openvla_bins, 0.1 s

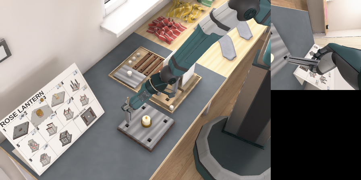R -30 63 1246, -50 20 84, -61 61 -50, 19, tips 15 29 124, 24 62 126, 6 62 125. Base. Camera 1197, -1 -64 -77

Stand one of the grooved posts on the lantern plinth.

128 128 128 128 128 128 9 128 128 128 128 128 128 128 128 128 128 128 128
